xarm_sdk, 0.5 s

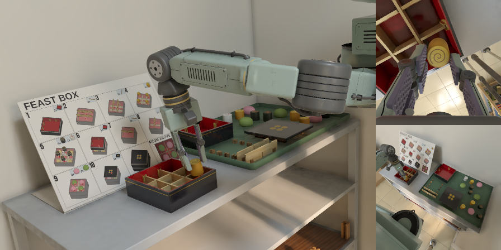R 499 369 91, -7 -16 -98, -41 -90 18, 33. Base. Camera -222 1027 458, 71 -64 -28, -69 -72 -10
arm.set_servo_cartesian([499.3, 368.7, 90.9, 169.9, -0.1, -24.3])
arm.set_gripper_position(231)
base.move(0.0, 0.0, 0.0)

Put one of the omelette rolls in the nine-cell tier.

arm.set_servo_cartesian([497.0, 364.6, 61.5, 169.9, -0.1, -24.3])
arm.set_gripper_position(253)
